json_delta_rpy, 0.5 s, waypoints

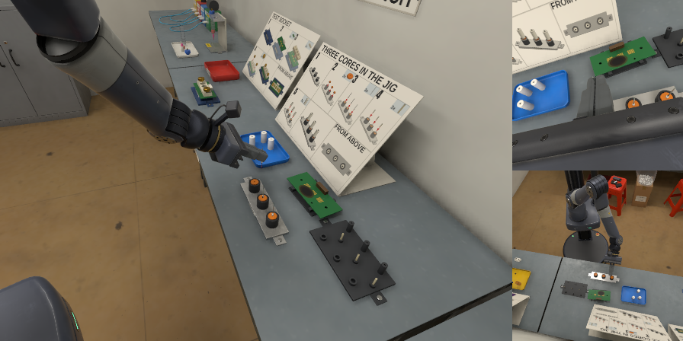R 603 212 129, 81 -21 -55, -25 -97 0, 0. Base. Camera 288 -196 516, 46 62 -64, 82 -57 3

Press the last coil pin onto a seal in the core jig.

{"arm": {"position": {"x": -7.5, "y": 16.6, "z": -39.7}, "rotation": {"roll": 0.1, "pitch": 0.0, "yaw": 0.1}}, "base": {"forward": 0.0, "left": 0.1, "turn_left": 0.0}}
